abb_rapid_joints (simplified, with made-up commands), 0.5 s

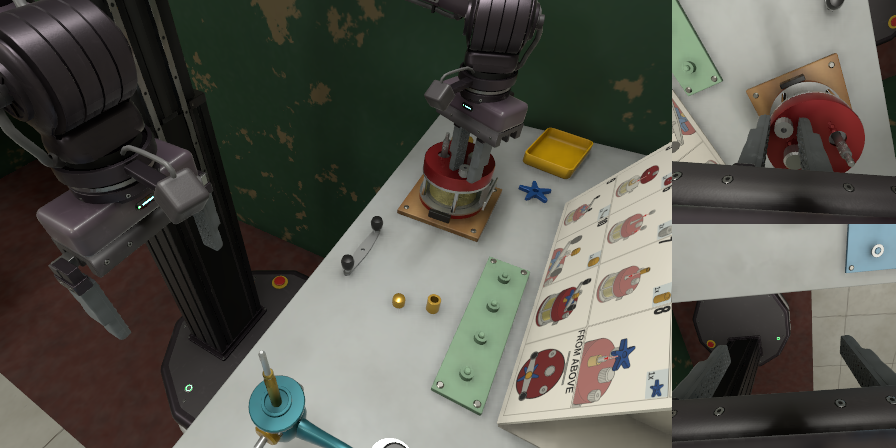R joints -49 -8 9 133 -14 -83 2, 209 -243 177, 0 0 -100, 0 -100 0, 110. L joints -2 6 -6 91 -69 -84 -42, 383 155 110, 0 0 -100, -89 46 0, 27. Torso joints 915. Base. Camera 485 -369 489, -39 60 -70, 86 51 -3
T_ROB_R: MoveAbsJ [-49.0,-8.3,9.1,133.2,-14.1,-83.4,1.7], v10, fine, tool0;
T_ROB_R: g_MoveTo 110.0;
T_ROB_L: MoveAbsJ [-2.1,6.0,-5.8,90.9,-69.4,-83.9,-42.1], v10, fine, tool0;
T_ROB_L: g_MoveTo 26.6;
Set_torso [915.2];
Set_base [0.0,0.0,0.0];

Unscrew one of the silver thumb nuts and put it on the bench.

T_ROB_L: MoveAbsJ [-1.7,5.4,-5.3,90.3,-70.1,-84.5,-107.2], v10, fine, tool0;
